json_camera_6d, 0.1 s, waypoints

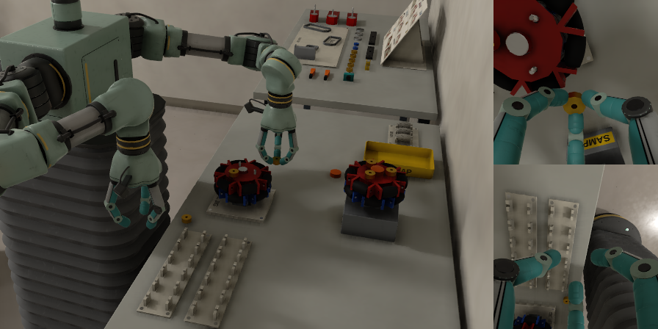R -205 100 1087, -2 87 50, -81 -31 50, 39, tips 0 -27 147, 24 13 147, -24 14 146. L 77 -18 1442, -2 87 50, 10 -49 86, 18, tips 0 16 146, 15 -9 146, -15 -9 146. Base. Camera 1651, 2 -87 -50
{"right": {"position": [-0.205, 0.100, 1.087], "rotation": [-0.587, 0.393, -0.708, -0.809, -0.309, 0.500], "gripper": 0.039, "thumb": [0.000, -0.027, 0.147], "index": [0.024, 0.013, 0.147], "middle": [-0.024, 0.014, 0.146]}, "left": {"position": [0.077, -0.018, 1.442], "rotation": [-0.995, -0.067, 0.077, 0.100, -0.494, 0.864], "gripper": 0.018, "thumb": [0.000, 0.016, 0.146], "index": [0.015, -0.009, 0.146], "middle": [-0.015, -0.009, 0.146]}, "base": [0.000, 0.000, 0.000]}

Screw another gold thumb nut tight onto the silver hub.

{"right": {"position": [-0.204, 0.100, 1.087], "rotation": [-0.587, 0.392, -0.708, -0.809, -0.308, 0.500], "gripper": 0.038, "thumb": [0.000, -0.027, 0.147], "index": [0.024, 0.013, 0.146], "middle": [-0.023, 0.014, 0.146]}, "left": {"position": [0.032, -0.016, 1.417], "rotation": [-0.985, 0.060, -0.161, -0.170, -0.493, 0.853], "gripper": 0.004, "thumb": [0.000, 0.005, 0.140], "index": [0.001, -0.001, 0.139], "middle": [0.000, -0.001, 0.138]}, "base": [0.000, 0.000, -0.001]}
